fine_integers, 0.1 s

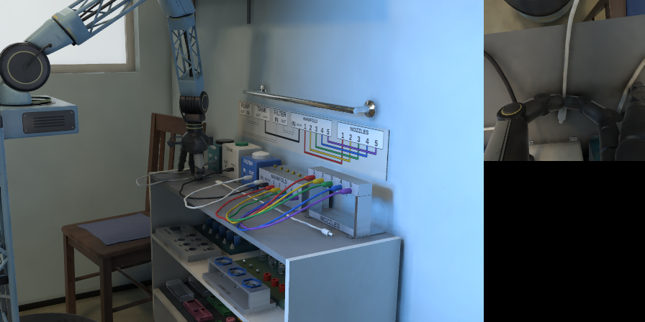R 631 58 3, 2 1 -100, 23 97 2, 0, tips 0 -12 157, 30 119 162, 0 6 159, -30 118 163. Camera -270 -1702 491, 52 83 -21, 85 -53 0
63134,5844,334,3626,31060,241,0,0,-1152,15717,3034,11911,16192,0,630,15903,-3034,11823,16272

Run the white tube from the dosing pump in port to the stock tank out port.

63120,5821,1418,3627,31070,223,0,0,414,14683,3034,11147,16813,0,-1850,14089,-3034,11063,16829
